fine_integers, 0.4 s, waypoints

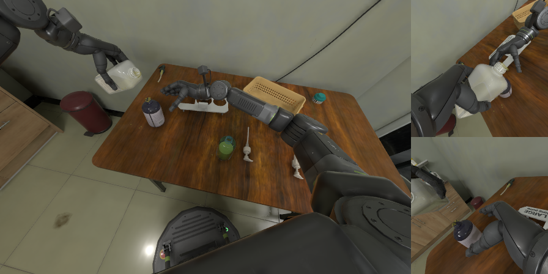R 606 -22 109, -12 90 -43, 99 13 0, 96, tips 15 -13 123, 21 101 126, 4 106 126, -13 107 122, -28 104 102. L 612 105 214, -14 -9 -99, -74 67 4, 59, tips 18 -8 124, 20 -82 125, 4 -82 125, -13 -81 122, -28 -79 109. Base. Head -17 48. Camera 148 -24 502, 51 -20 -84, -30 -95 5
60592,-2207,10947,-14071,-16038,-8957,9600,1479,-1252,12284,2120,10128,12563,417,10637,12556,-1258,10669,12184,-2827,10445,10218,61198,10513,21367,12180,-27097,405,5915,1794,-800,12442,2029,-8211,12535,351,-8219,12548,-1301,-8122,12155,-2773,-7926,10923,0,0,0,-3043,8369

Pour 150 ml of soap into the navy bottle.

60611,-2217,10923,-14080,-16038,-8951,9600,1488,-1268,12317,2134,10522,12461,423,10657,12553,-1251,10665,12187,-2856,10448,10261,55526,8276,25679,10987,-24715,2290,4457,1772,-4919,11530,2023,-5933,12144,415,-7028,12326,-1274,-7683,12094,-2723,-7710,10933,2,3,-2,-3044,8369
